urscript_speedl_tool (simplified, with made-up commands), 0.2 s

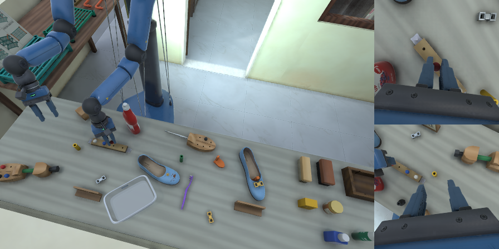R -568 746 466, 22 87 -45, -89 0 -45, 45. L -335 902 421, 15 95 -28, -88 0 -47, 17. Base. Camera 980, 4 86 51, 100 -5 0

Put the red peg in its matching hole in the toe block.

right: speedl(in_tool([0.000, 0.000, 0.000, 0.00, 0.00, 0.00]), a=5)
right: rq_move(133)
left: speedl(in_tool([0.129, -0.120, -0.087, 0.08, -0.15, -0.08]), a=5)
left: rq_move(255)
set_base([0.000, 0.000, 0.00])
